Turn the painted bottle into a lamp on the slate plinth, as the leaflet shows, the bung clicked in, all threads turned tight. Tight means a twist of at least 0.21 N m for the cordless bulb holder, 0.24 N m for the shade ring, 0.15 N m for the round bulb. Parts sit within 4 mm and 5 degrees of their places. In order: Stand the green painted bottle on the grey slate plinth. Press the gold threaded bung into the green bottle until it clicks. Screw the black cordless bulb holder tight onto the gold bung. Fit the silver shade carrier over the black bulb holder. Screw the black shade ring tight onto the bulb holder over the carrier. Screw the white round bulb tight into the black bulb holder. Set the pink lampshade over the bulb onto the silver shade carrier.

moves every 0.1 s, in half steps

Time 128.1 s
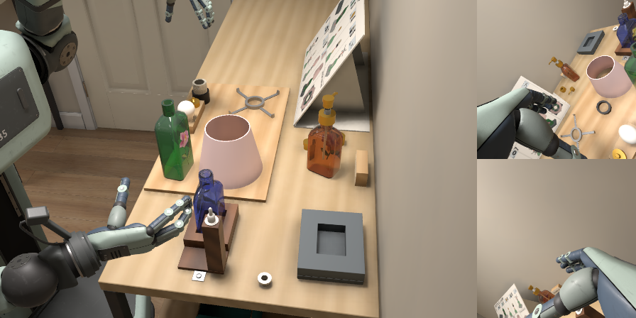C539 R463621383537482591593513465081t513490603i518589604m503590605r489590602e359602348 L466619520499600501409499541081t513510603i518411604m503411605r489410602e403556489

R498498502 L498500502
R498494502 L498496502
R498484502e502486500 L500484502e502486500
R498468502e504470501 L500468502e502468500
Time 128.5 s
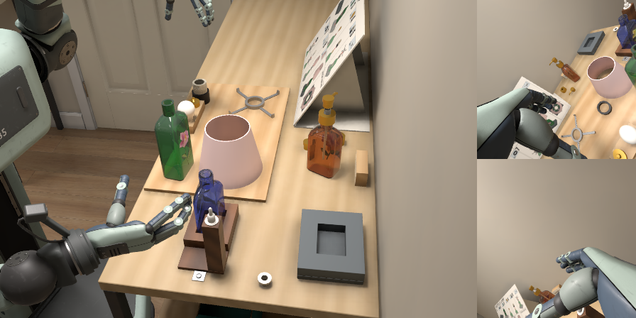C539 R463619382537482591593513465081t513490603i518589604m503590605r489590602e358601348 L466616520499600501409499541081t513510603i518411604m503411605r489410602e403555489

R499454504e504458501 L497454504e502458500
R499446504e500454502 L497446504e498456502
R498450502e500456500 L498450502e500458502
R498456502e502458500 L498458502e502458498
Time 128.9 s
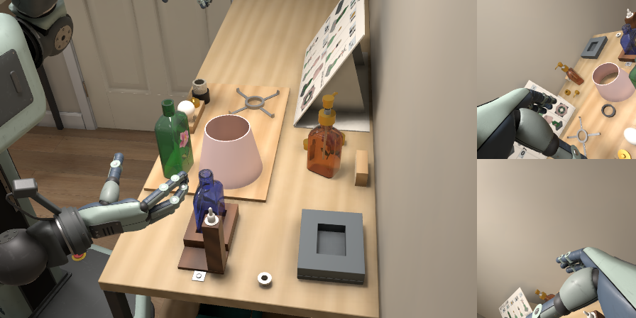C539 R463609383537482591593513465081t513490603i518589604m503590605r489590602e358591348 L466606520499600501409499541081t513510603i518411604m503411605r489410602e402546489

R498456502e504458501 L500460502e504458499
R500454502e502458500 L500456502e502458500
R498458502e504460501 L498458502e502460500
R498460502e504462501 L497460504e502460498
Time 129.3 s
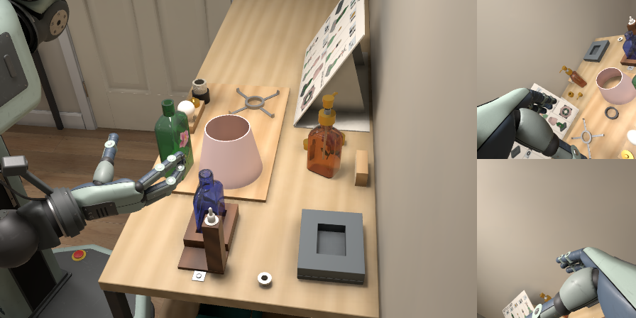C539 R463600382537482591593513465081t513490603i518589604m503590605r489590602e358582348 L466597520499600501409499541081t513510603i518411604m503411605r489410602e402537489

R498458502e504460501 L498460502e504460499
R500460502e504462501 L500462502e504460499
R499470504e506466499 L500472502e509462497
R497484504e506480499 L497486504e508476499
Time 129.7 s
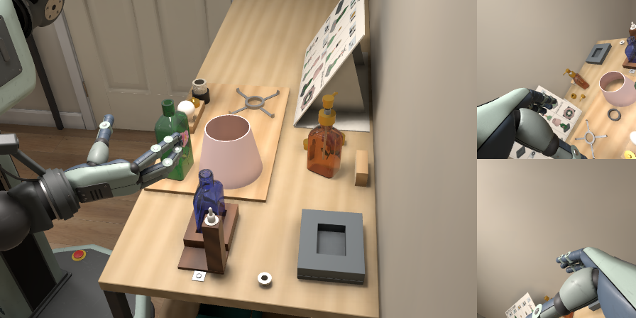C539 R463593383537482591593513465081t513490603i518589604m503590605r489590602e358574348 L466590520499600501409499541081t513510603i518411604m503411605r489410602e403528489

hold
hold
hold
hold
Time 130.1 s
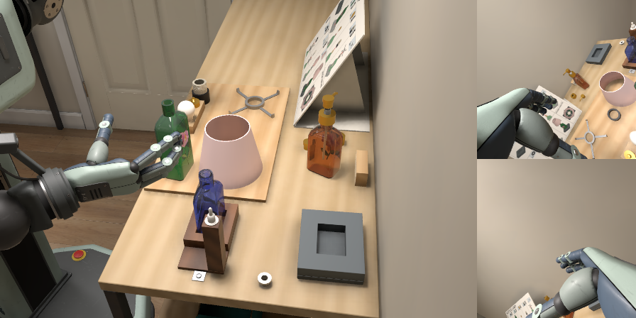C539 R463593383537482591593513465081t513490603i518589604m503590605r489590602e359573348 L466590520499600501409499541081t513510603i518411604m503411605r489410602e403527489

L497506493498516500500t500499500i500501500m500501500r500501500e494492523
L496516485496536499500t500496501i500504501m500504500r500505500
L494526477497554495500t500496501i500505501m500505500r500505500e505486558
L493532470498566489500t500494501i500505501m500505500r500505500e508488562
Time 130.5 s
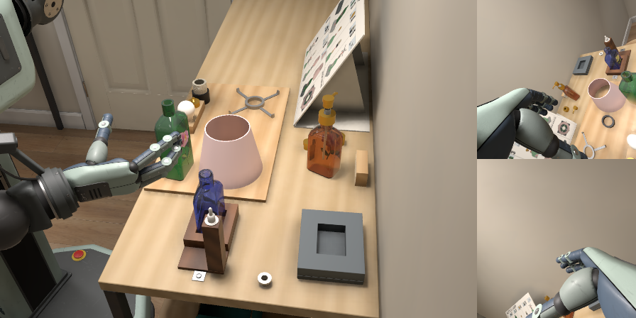C539 R463593383537482591593513465081t513490603i518589604m503590605r489590602e358573348 L465593517500600499421501561080t513507604i518415605m503414605r490414602e403525497

L489534466499572484500t500497501i500502500m500501500r500504500e513492559
L488534464501574480500t500483502i500508502m500504501e518496554
L488532462504574476500t500499500i500501500m500502500r500501500e522502536
L490532464506572475500t500493501i500504501m500503500e521504532
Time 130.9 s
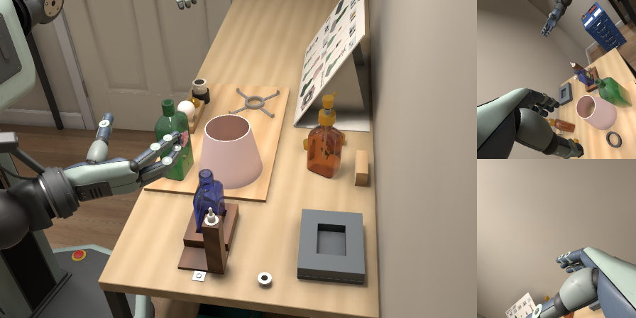C539 R463593383537482591593513465081t513490603i518589604m503590605r489590602e359573348 L463601508515599496471508595066t513498606i518420606m503418606r490418602e406524507

L490534464510572477500t501477499i500514500m500508500e525508518
L490534464511574482500t500502500i500498500m500501500e528508513
L490536462510576485500t500511498i500494499m500498500e535512508
L492536462510576489500e542516501
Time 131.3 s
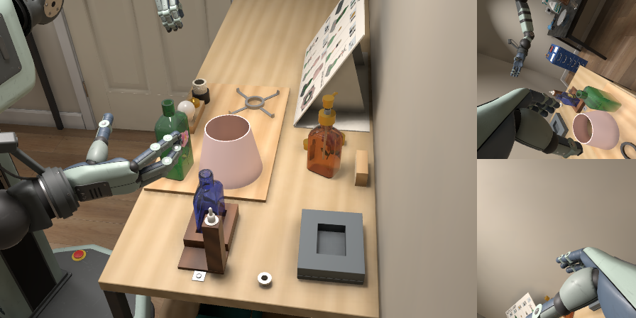C539 R463593383537482591593513465081t513490603i518589604m503590605r489590602e359573348 L462609499524597491526502596065t513498606i518420606m503420606r490418602e411526511

L492536462509576495500e544520501
L492534462508576499500i500499499e547522508
L494534465505576505500e555528511
L494534465501576508500e564536517
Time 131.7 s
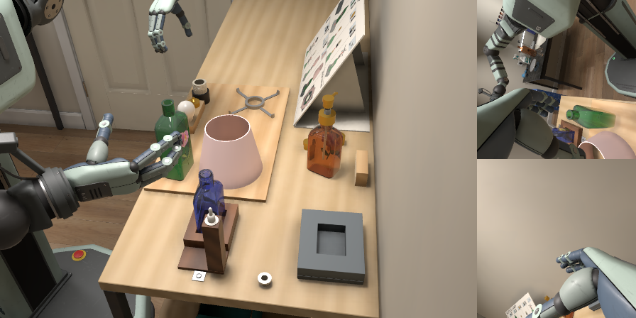C539 R463593383537482591593513465081t513490603i518589604m503590605r489590602e358573348 L461617491515598484574499567071t513503605i518419605m503419606r490418602e421530512

L496534465496576510500e568544517
L495534467492574509500e567550511
L495536469491574507500e563552496
L495538469488574502500e556550483
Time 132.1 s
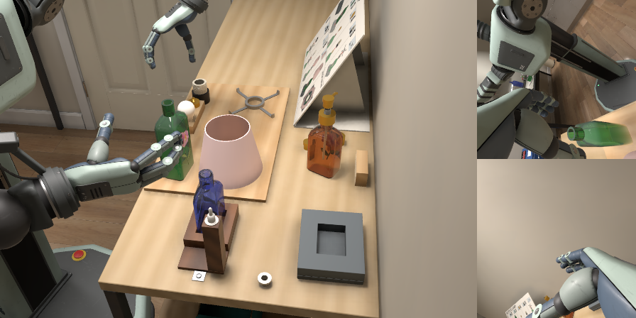C539 R463593383537482591593513465081t513490603i518589604m503590605r489590602e358573348 L459624483498597474598507517071t513503605i518419605m503419606r490418602e435540513

L495538471486572498500e541540460
L492538476487568494500e523528443
L492532485489554490500e506516436
L493524491491538490500
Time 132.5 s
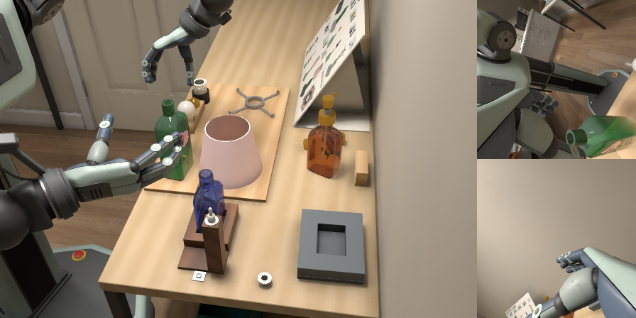C539 R463593383537482591593513465081t513490603i518589604m503590605r489590602e358573348 L458632478489594469596502472071t513503605i518419605m503419606r490418602e439546502

L496512497495520493500
hold
hold
hold
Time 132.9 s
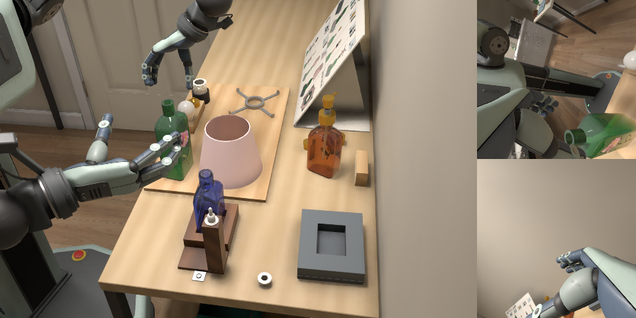C539 R463593383537482591593513465081t513490603i518589604m503590605r489590602e358573348 L458633478489594468594500467071t513503605i518419605m503419606r490418602e438546497

L498500502
hold
L496510499
L497530495
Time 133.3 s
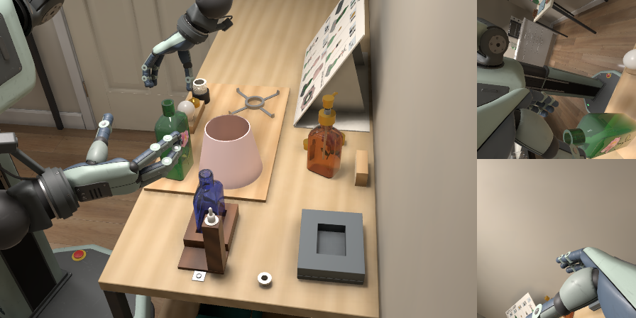C539 R463593383537482591593513465081t513490603i518589604m503590605r489590602e358573348 L458635477489594468594500467071t513503605i518419605m503419606r490418602e439546497

L498550489
L496562485
L494564485
L492560485498500500500
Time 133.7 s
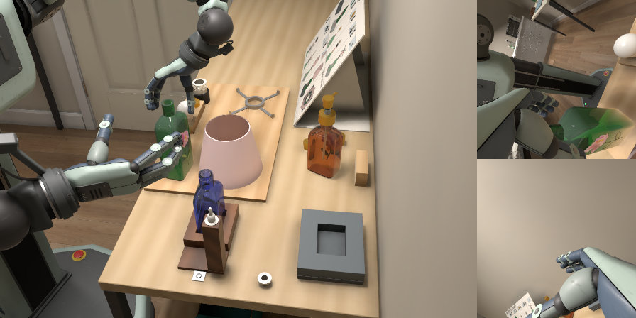C539 R463593383537482591593513465081t513490603i518589604m503590605r489590602e358573348 L457646474489594468594500467071t513503605i518419605m503419606r490418602e442553489

L492550485
L494538489
L495524493
hold
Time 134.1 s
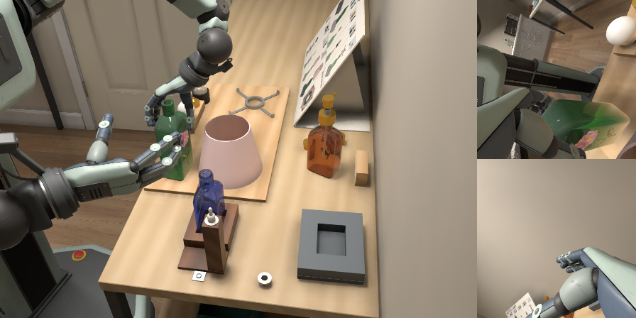C539 R463593383537482591593513465081t513490603i518589604m503590605r489590602e358573348 L456655471489594468594500467071t513503605i518419605m503419606r490418602e444559485

hold
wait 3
L497498504
L497498506
hold
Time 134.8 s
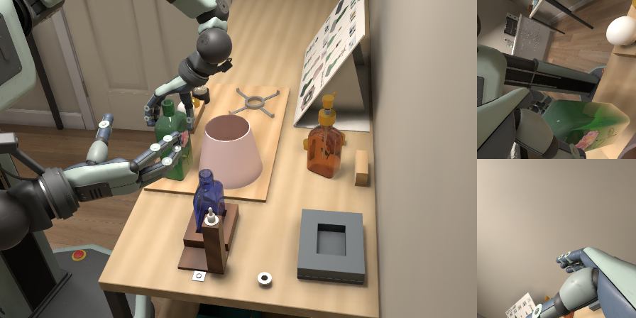C539 R463593382537482591593513465081t513490603i518589604m503590605r489590602e358573348 L456655472489594467594500467071t513503605i518419605m503419606r490418602e443559485

hold
hold
Lt500497500i500504500m500503500r500504500
Lt500493500i500508500m500506500r500507500
Lt500490500i500510500m500509500r500510500
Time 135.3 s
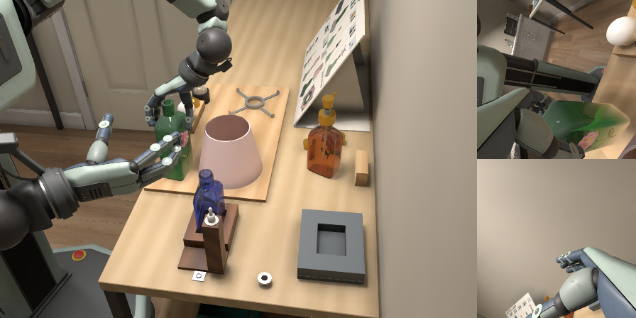C539 R463593383537482591593513465081t513490603i518589604m503590605r489590602e358573348 L456655472489594468594500467062t513498605i518425605m503423606r490423602e443559485

Lt500489500i500511500m500511500r500510500
Lt500490500i500505500m500511500r500510500
Lt500501500i500505500m500505500r500505500
Lt500496500i500503500m500501499r500501500
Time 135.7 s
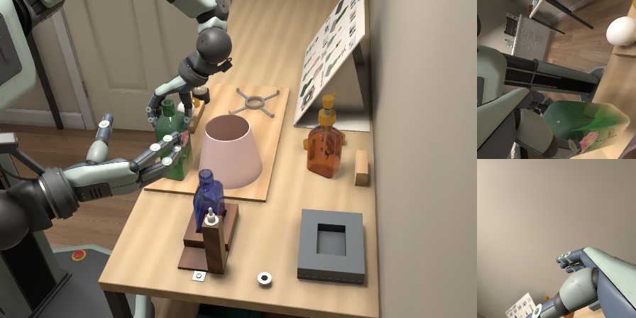C539 R463593383537482591593513465081t513490603i518589604m503590605r489590602e358573348 L456655472489594467594500467050t513494605i518432605m503432606r490432602e443559485

Lt501481498i500510499m500504499r500502500
Lt502467493i500516497m500507498r500503500
Lt502465491i499519497m500510498r500505499
Lt502465490i499521496m500512497
hold
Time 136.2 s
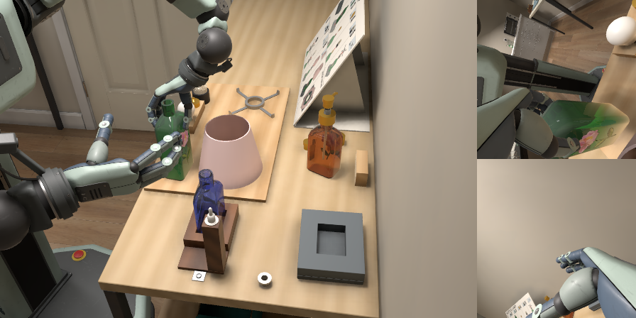C539 R463593382537482591593513465081t513490603i518589604m503590605r489590602e358573348 L456655472489594467594500467046t513490605i517432605m503432605r489432602e443559485

L498486502502496500500
L498464502504490503500
L498440502507476507500
L497418504514454512500t500467491
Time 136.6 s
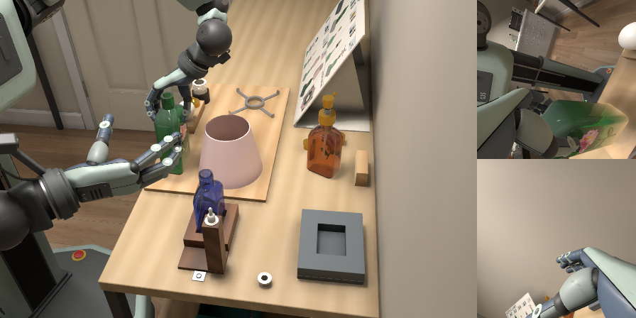C539 R463593382537482591593513465081t513490603i518589604m503590605r489590602e358573348 L456648471490595470597503476046t514490604i517432605m503432605r489432602e443555490

L497408504518436515500t500468492i500520496m501511498
L495404503520428515500t499469492i500519496
L498406502520426513500t499471493i500518497m501510498
L503408496520426511500t499472494i500517497m500509498r501504500
